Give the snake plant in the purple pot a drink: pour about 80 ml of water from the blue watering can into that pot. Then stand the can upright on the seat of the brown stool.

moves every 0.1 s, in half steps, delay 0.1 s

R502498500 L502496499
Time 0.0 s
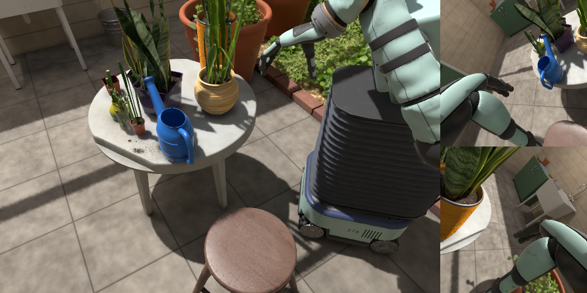C546 R541601598500600500403500525080t513490603i518589604m503590605e632582607 L533588394500600499597500475080t513510603i518411604m503410605e592590343

Lt506497501i500497499m500499500
L502498500t531478501i501492497m500492499
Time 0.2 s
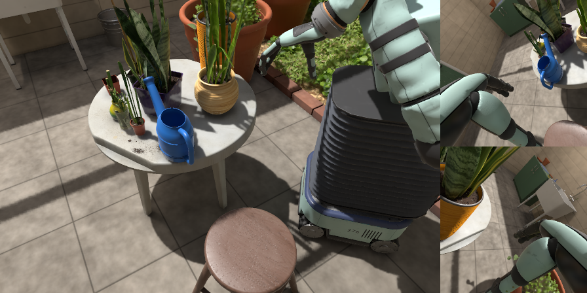C546 R541601598500600500403500525080t513490603i518589604m503590605e632582607 L533587393500600499597500475080t513510603i518411604m503410605e592590343

R504496499 Lt548452489i503480488m500478494
Lt542431472i504474481m500472489
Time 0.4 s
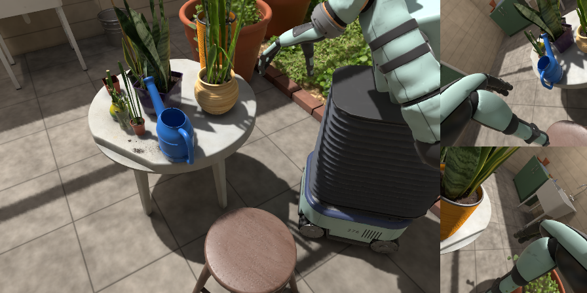C546 R541601598500600500403500525080t513490603i518589604m503590605e632582607 L533588394500600499597500475076t543491604i519403601m503400604e592590343

Lt509426461i504477481m500476486
Lt488447469i502486487m500483487
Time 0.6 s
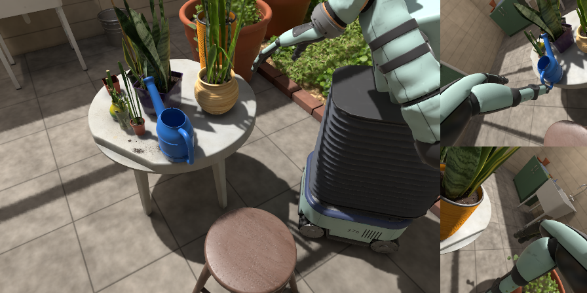C546 R541601598500600500403500525080t513490603i518589604m503590605e632582607 L533588394500600499597500475054t567455587i521390592m503385598e592590343

Li501495495m500492493
Lt490491496i500500499
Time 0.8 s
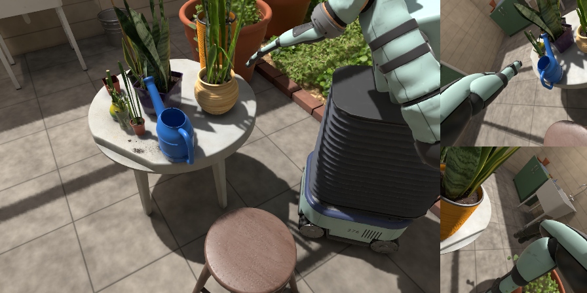C546 R541601598500600500403500525080t513490603i518589604m503590605e632582607 L533588394500600499597500475028t557420566i522383586m503375589e592590343

Lt496497499i499515509m500510507
Lt501502501i498535509m501530512
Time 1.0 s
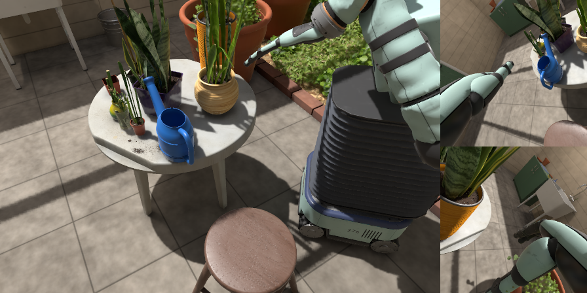C546 R541601598500600500403500525080t513490603i518589604m503590605e632582607 L533588394500600499597500475024t551416564i522384587m503374589e592590343

Lt503504503i498543501m501545507
Li499531493m501539499
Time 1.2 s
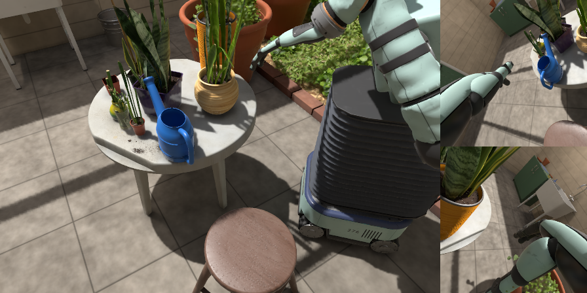C546 R541601598500600500403500525080t513490603i518589604m503590605e632582607 L533588394500600499597500475001t551416565i520410597m504395599e592590343

Lm500525493
Li500505497
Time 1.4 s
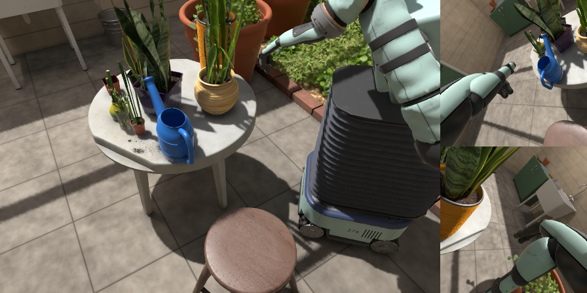C546 R541601598500600500403500525080t513490603i518589604m503590605e632582607 L533588394500600499597500475000t553419567i520430590m504422597e592590343

hold
hold
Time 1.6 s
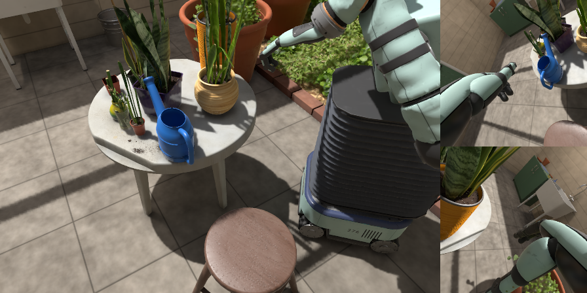C546 R541601598500600500403500525080t513490603i518589604m503590605e632582607 L533588394500600499597500475000t554419567i520432589m504429593e592590343

L496506501508498502500
L483522502519492505500
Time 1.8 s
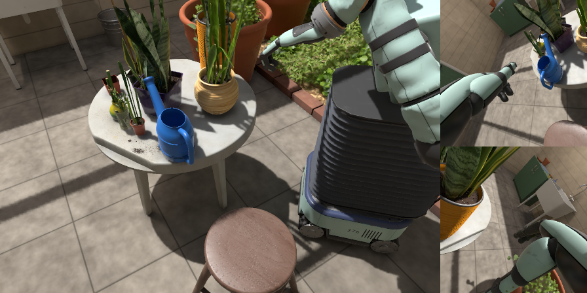C546 R541601598500600500403500525080t513490603i518589604m503590605e632582607 L533588394500600500597500475000t554419567i520432589m504429593e592590343

L470540503531486508500
L462552505541484510500
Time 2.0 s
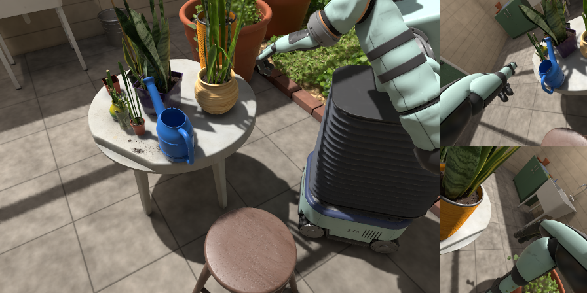C546 R541601598500600500403500525080t513490603i518589604m503590605e632582607 L530591394498600509598504479000t554419567i520432589m504429593e593593343

L457560506545482511500
L455562505547480512500
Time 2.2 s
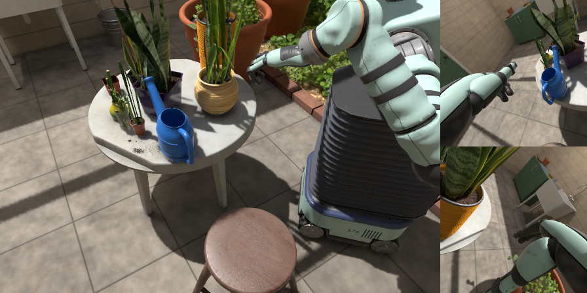C546 R541601598500600500403500525080t513490603i518589604m503590605e632582607 L525598395493597525599511487000t554419567i520432589m504429593e595601342

L457562506547480512500
L457564508547480512500e512612526
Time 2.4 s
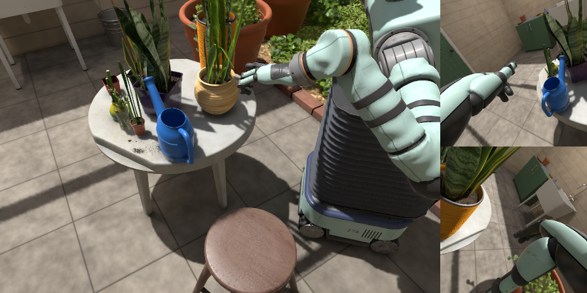C546 R541601598500600500403500525080t513490603i518589604m503590605e632582607 L520605397486591540599516496000t554419567i520432589m504429593e597610343

L457564508548480512500
L456564510548480512500
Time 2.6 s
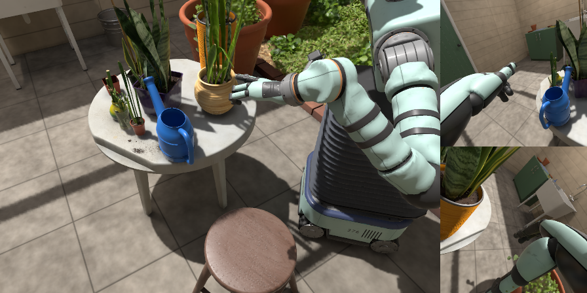C546 R541601598500600500403500525080t513490603i518589604m503590605e632582607 L515612398479581554598520507000t554419567i520432589m504429593e599622345

L456564510547480512500
L456566510547480512500e504616582
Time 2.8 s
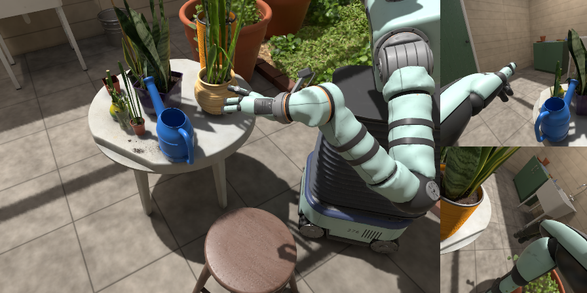C546 R541601598500600500403500525080t513490603i518589604m503590605e632582607 L509619399471569566596522518000t554419567i520432589m504429593e600635350

L456568510547480512500e504614596
L458568512547480512500e504602606
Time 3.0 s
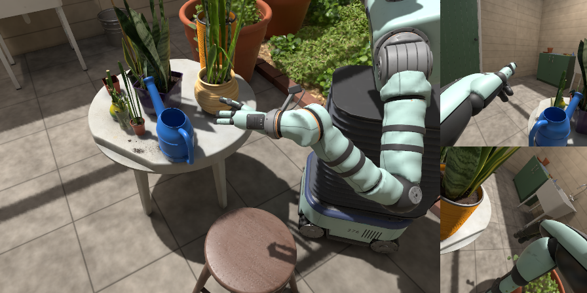C546 R541601598500600500403500525080t513490603i518589604m503590605e632582607 L503627401462551577592522531000t554419567i520432589m504429593e601653364

L457568514547480512500e502588614
L456570518547480510500e501572618
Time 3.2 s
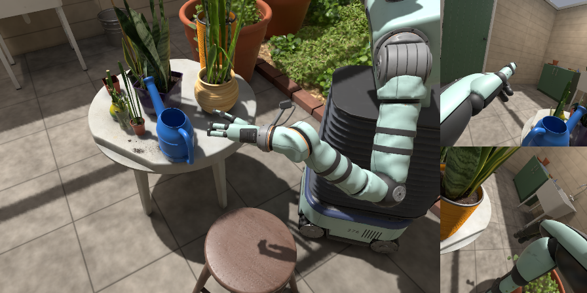C546 R541601598500600500403500525080t513490603i518589604m503590605e632582607 L499633402456539581590521539000t554419567i520432589m504429593e601658370

L458572520545480509500e499558617
L457574522545480511500
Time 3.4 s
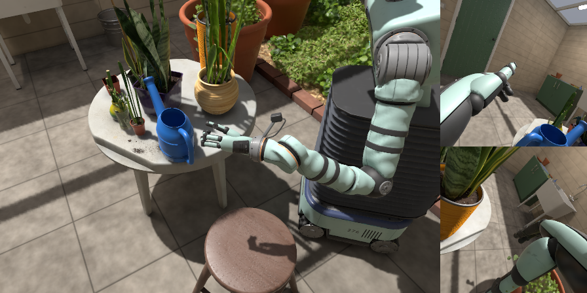C546 R541601598500600500403500525080t513490603i518589604m503590605e632582607 L492642405447519583585515551000t554419567i520432589m504429593e602669389

L458576528545480511500e498528582
L461574533543482509500e497512543
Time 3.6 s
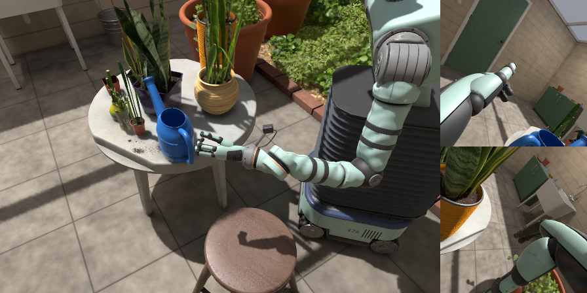C546 R541601598500600500403500525080t513490603i518589604m503590605e632582607 L488648407442506581581511557000t554419567i520432589m504429593e601671394

L463576532541482508500e489508536
L464578530539482508500
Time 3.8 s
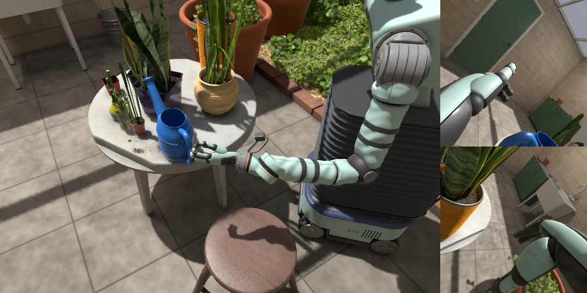C546 R541601598500600500403500525080t513490603i518589604m503590605e632582607 L482658412436487576576502564000t554419567i520432589m504429593e600673401

L470568528534484504500
L479548528526488504500
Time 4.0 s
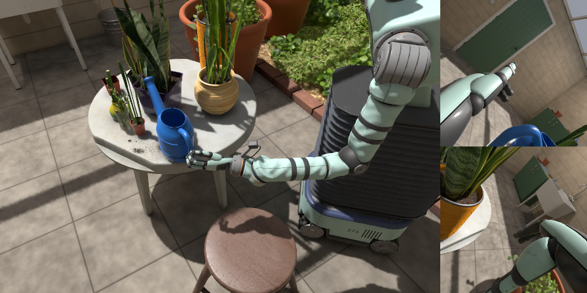C546 R541601598500600500403500525080t513490603i518589604m503590605e632582607 L479664414433478571573497568000t554419567i520432589m504429593e598674409

L487528517516492504500e475492560
L497510505
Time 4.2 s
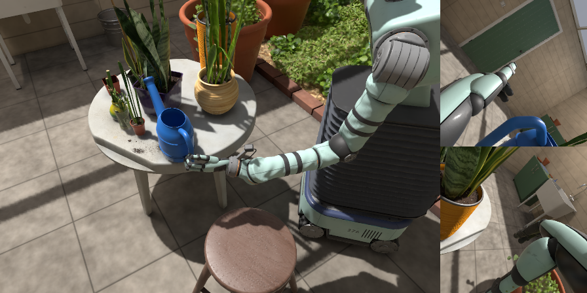C546 R541601598500600500403500525080t513490603i518589604m503590605e632582607 L477669417431470566570492570000t554419567i520432589m504429593e593673423

hold
hold
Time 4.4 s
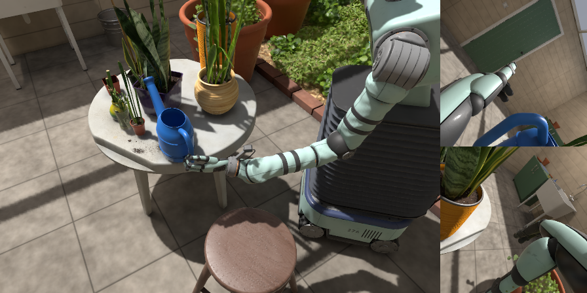C546 R541601598500600500403500525080t513490603i518589604m503590605e632582607 L477669417431470565570492571000t554419567i520432589m504429593e593673424

L500496498
hold
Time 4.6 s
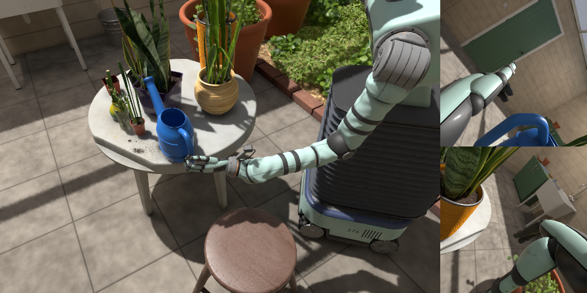C546 R541601598500600500403500525080t513490603i518589604m503590605e632582607 L477669417430470565570492571000t554419567i520432589m504429593e593673424

hold
L503494497
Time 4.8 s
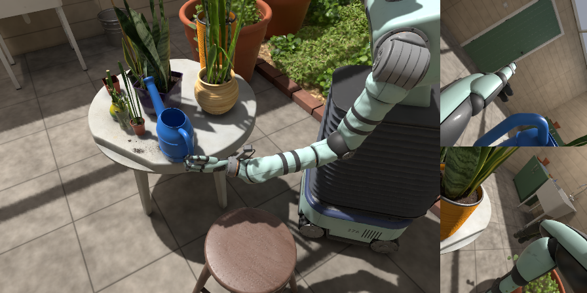C546 R541601598500600500403500525080t513490603i518589604m503590605e632582607 L477669417430470565570492571000t554419567i520432589m504429593e593673423

hold
hold
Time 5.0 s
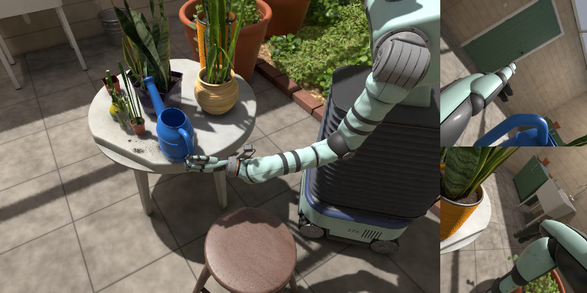C546 R541601598500600500403500525080t513490603i518589604m503590605e632582607 L477669416430470565570492571000t554419567i520432589m504429593e594673423

L500496498
hold
L500496500
L496498509
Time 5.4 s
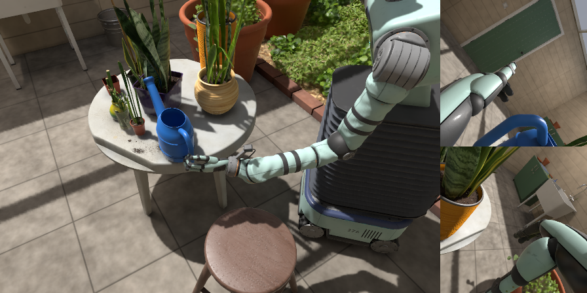C546 R541601598500600500403500525080t513490603i518589604m503590605e632582607 L477668416430470565570492571000t554419567i520432589m504429593e593673423

L489500520e487498503
L480500530e481496503
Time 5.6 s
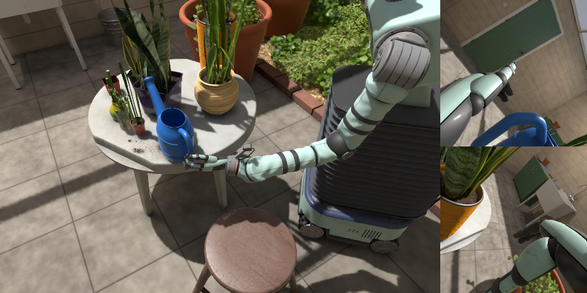C546 R541601598500600500403500525080t513490603i518589604m503590605e632582607 L476669418430470565570492571000t554419567i520432589m504429593e593673424

L476500537e476494513
L481500532e478494515
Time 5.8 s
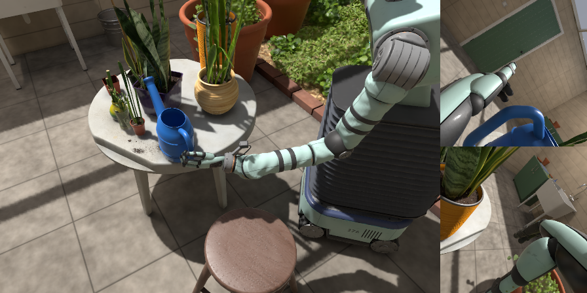C546 R541601598500600500403500525080t513490603i518589604m503590605e632582607 L472669423430470565570492571000t554419567i520432589m504429593e590673425

L485500525e482496512
L488498522e485496511
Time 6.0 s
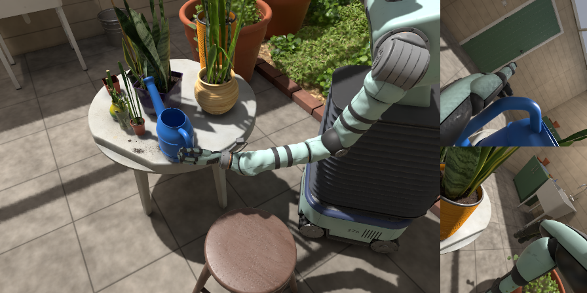C546 R541601598500600500403500525080t513490603i518589604m503590605e632582607 L471669425430470565570492571000t554419567i520432589m504429593e589672426

L491496520e487494509
L492496515e488494505
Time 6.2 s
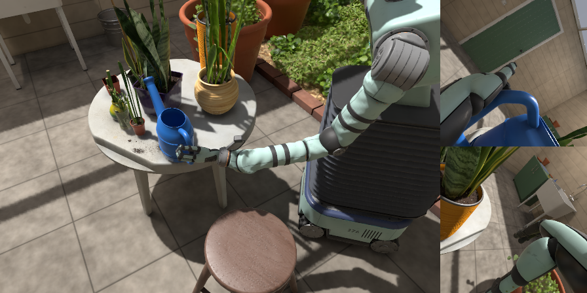C546 R541601598500600500403500525080t513490603i518589604m503590605e632582607 L469669428431470565570492571000t554419567i520432589m504429593e587672427

L496498509e491496504
L497498503e494500500
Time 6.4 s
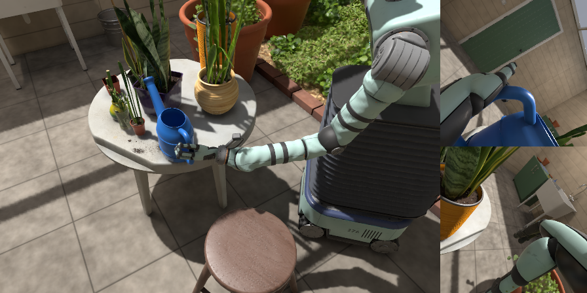C546 R541601598500600500403500525080t513490603i518589604m503590605e632582607 L469670429430470565570492571000t554419567i520432589m504429593e587671427

hold
hold
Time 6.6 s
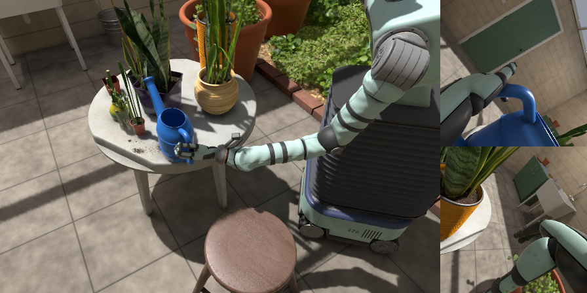C546 R541601598500600500403500525080t513490603i518589604m503590605e632582607 L468670430430470565570492571000t554419567i520432589m504429593e586672427

L502496499
hold
hold
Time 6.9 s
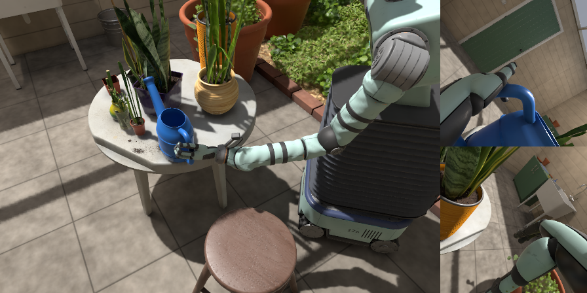C546 R541601598500600500403500525080t513490603i518589604m503590605e632582607 L468669430430470565570492571000t554419567i520432589m504429593e586672427

Li499512493m500513493
Li499520484m500522483
Li499518482m500520480
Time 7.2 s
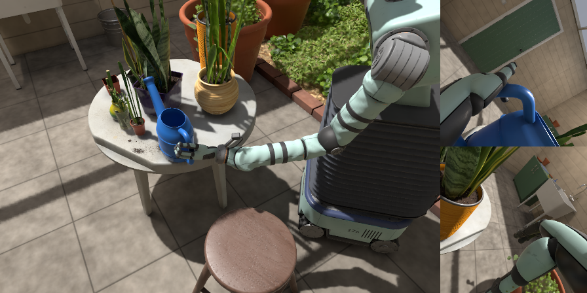C546 R541601598500600500403500525080t513490603i518589604m503590605e632582607 L468669430430470565570492571000t554419567i519440584m504437589e587672427

Li500514479m500516477
Li500501499m500501499
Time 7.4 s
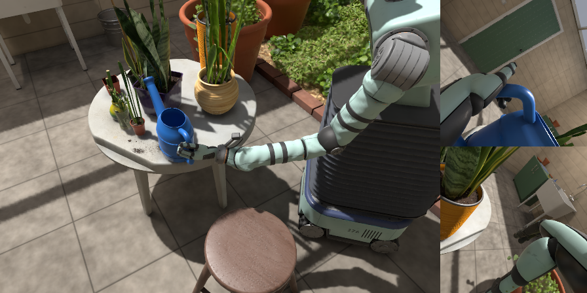C546 R541601598500600500403500525080t513490603i518589604m503590605e632582607 L468669430430470565570492571000t554419567i518452572m504451574e587672427

Lt499499500i500501499m500501499
Lt498499500i500501498m500500499
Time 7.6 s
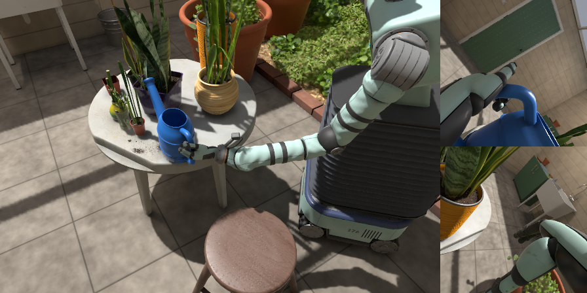C546 R541601598500600500403500525080t513490603i518589604m503590605e632582607 L468670430430470565570492571000t554419567i519454570m504454571e587672427

Lt499500500i500501498m500501498
L500490498502500499500i500501498m500501498
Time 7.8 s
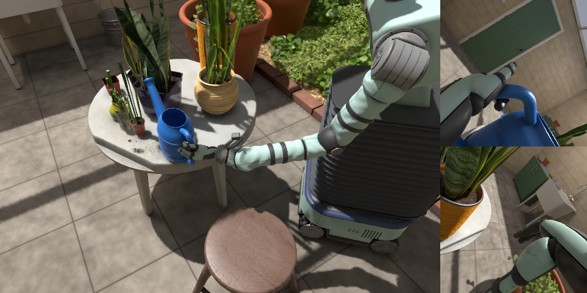C546 R541601598500600500403500525080t513490603i518589604m503590605e632582607 L468670430430470565570492571000t553419567i519455569m504455569e587672427

L501482494503498497500t499500500i500501498m500501498
L502470492505498495500t497499499
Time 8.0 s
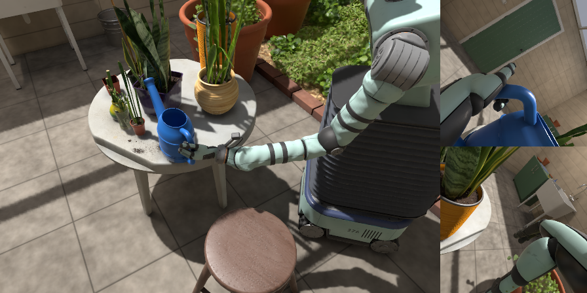C546 R541601598500600500403500525080t513490603i518589604m503590605e632582607 L468669430430470565570491571000t552419567i519455569m504455569e587672427

L504458493506498493500i500501497m500501498
L504454491506496491500t496498499i500501497m500501497
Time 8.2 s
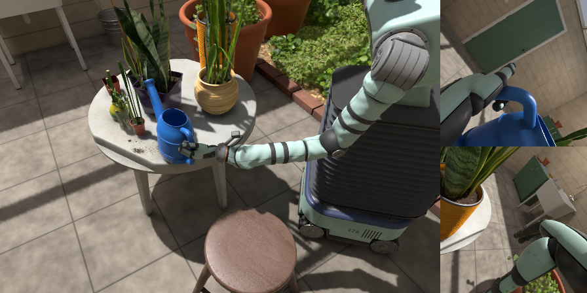C546 R541601598500600500403500525080t513490603i518589604m503590605e632582607 L468667429429471564569488571000t551418567i519456569m504456568e588672424

L502450490506498491500t496498499i500501497m500501497
L502446486504500493500i500502496m500501497
